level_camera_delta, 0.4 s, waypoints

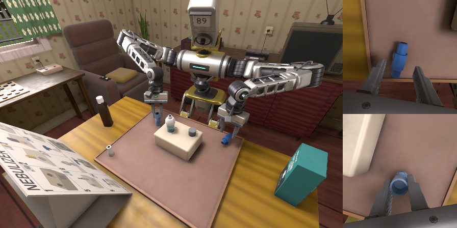R -86 505 640, -1 97 -26, -100 0 5, 25. L 235 505 507, 0 100 0, -71 0 70, 46. Base. Camera 584, -2 62 79, 100 3 0

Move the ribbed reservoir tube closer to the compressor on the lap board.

R500499500500500500520 L502530499 B500500500
